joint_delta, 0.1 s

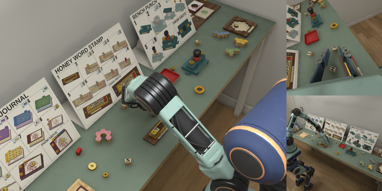R joints -14 41 -34 110 137 -41 123, 447 -306 77, -13 -73 -67, -98 17 -1, 40. Torso joints 336. Base. Camera -57 591 1175, 40 -57 -72, -82 -58 1

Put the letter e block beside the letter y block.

R526532496494489539508500 B500500500
